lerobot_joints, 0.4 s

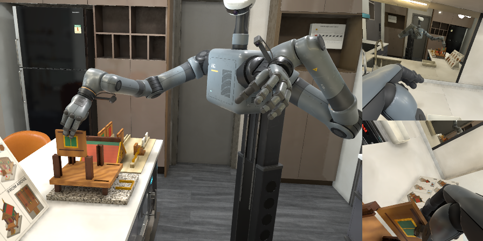R joints 58 24 -45 78 47 -61 -23, 725 2 1164, 39 -17 -91, 40 92 0, 2, tips 17 37 123, 24 55 125, 6 55 125, -14 43 56. L joints -43 40 81 144 -121 78 -96, 330 493 1362, 75 -3 -66, -15 -98 -13, 96, tips 17 13 122, 29 -106 123, 6 -107 125, -18 -107 121. Torso joints 847. Base. Camera 733 1045 1493, -37 -89 -27, -93 37 3
{"right_j1.pos": 58.4, "right_j2.pos": 24.0, "right_j3.pos": -44.5, "right_j4.pos": 77.6, "right_j5.pos": 47.0, "right_j6.pos": -60.6, "right_j7.pos": -22.7, "right_grip.pos": 2, "right_thumb_x.pos": 16.8, "right_thumb_y.pos": 37.0, "right_thumb_z.pos": 123.1, "right_index_x.pos": 24.2, "right_index_y.pos": 55.4, "right_index_z.pos": 124.6, "right_middle_x.pos": 5.6, "right_middle_y.pos": 54.7, "right_middle_z.pos": 124.7, "right_ring_x.pos": -13.6, "right_ring_y.pos": 42.9, "right_ring_z.pos": 56.4, "left_j1.pos": -43.1, "left_j2.pos": 40.3, "left_j3.pos": 80.8, "left_j4.pos": 143.6, "left_j5.pos": -121.0, "left_j6.pos": 77.6, "left_j7.pos": -96.5, "left_grip.pos": 100, "left_thumb_x.pos": 16.8, "left_thumb_y.pos": 12.6, "left_thumb_z.pos": 122.0, "left_index_x.pos": 29.1, "left_index_y.pos": -106.0, "left_index_z.pos": 123.5, "left_middle_x.pos": 5.6, "left_middle_y.pos": -106.9, "left_middle_z.pos": 124.6, "left_ring_x.pos": -18.0, "left_ring_y.pos": -107.0, "left_ring_z.pos": 121.0, "t1.pos": 847.3, "forward.pos": 0.0, "left.pos": 0.0, "turn_left.pos": 0.0}

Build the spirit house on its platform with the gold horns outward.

{"right_j1.pos": 58.1, "right_j2.pos": 23.7, "right_j3.pos": -44.8, "right_j4.pos": 76.8, "right_j5.pos": 46.9, "right_j6.pos": -59.9, "right_j7.pos": -22.9, "right_grip.pos": 0, "right_thumb_x.pos": 21.7, "right_thumb_y.pos": 70.1, "right_thumb_z.pos": 106.2, "right_index_x.pos": 22.7, "right_index_y.pos": 36.8, "right_index_z.pos": 116.0, "right_middle_x.pos": 5.6, "right_middle_y.pos": 37.9, "right_middle_z.pos": 115.4, "right_ring_x.pos": -13.5, "right_ring_y.pos": 43.0, "right_ring_z.pos": 56.4, "left_j1.pos": -43.1, "left_j2.pos": 40.5, "left_j3.pos": 80.5, "left_j4.pos": 143.5, "left_j5.pos": -121.2, "left_j6.pos": 77.6, "left_j7.pos": -96.3, "left_grip.pos": 100, "left_thumb_x.pos": 16.8, "left_thumb_y.pos": 12.6, "left_thumb_z.pos": 122.0, "left_index_x.pos": 29.1, "left_index_y.pos": -105.9, "left_index_z.pos": 123.5, "left_middle_x.pos": 5.6, "left_middle_y.pos": -106.9, "left_middle_z.pos": 124.6, "left_ring_x.pos": -18.0, "left_ring_y.pos": -107.0, "left_ring_z.pos": 121.0, "t1.pos": 847.2, "forward.pos": 0.0, "left.pos": 0.0, "turn_left.pos": 0.0}
